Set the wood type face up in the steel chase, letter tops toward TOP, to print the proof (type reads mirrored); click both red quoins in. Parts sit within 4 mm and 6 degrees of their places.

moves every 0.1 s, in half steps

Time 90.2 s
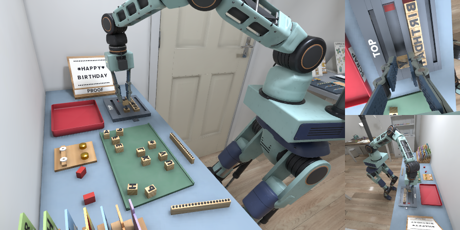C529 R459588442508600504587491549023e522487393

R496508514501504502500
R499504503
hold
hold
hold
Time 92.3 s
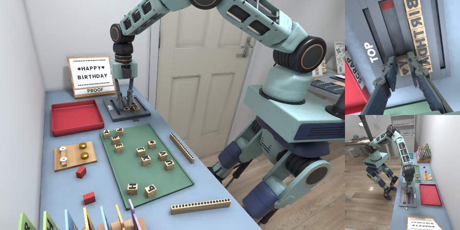C529 R460596442501600501588499547023e522487394

hold
R502502499500500500510
R500502500500500500507
hold
hold
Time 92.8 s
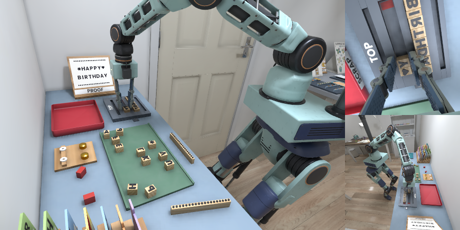C529 R460596442501600501588499547030e522487394

R500498500
R500494500
R501486497
R504472492
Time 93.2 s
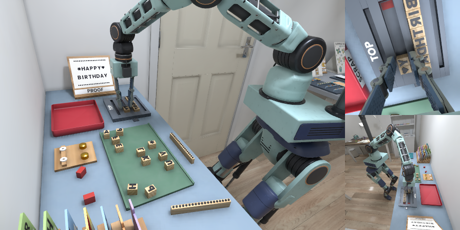C529 R460595442501600501588499547030e523486394

R506460481498498501500e516476480
R517466455
R527480428500498500500
R534492406502496499500
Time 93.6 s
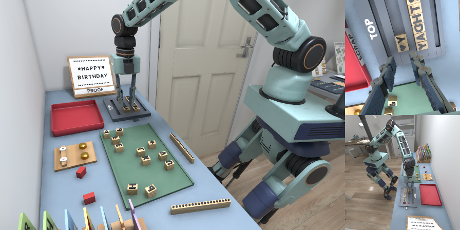C529 R464588430500600500588500548030e528479387

R538496393501496497500
R540500386499496498500
R541500388499496498500e550478435
R543500387499496498500e553482436
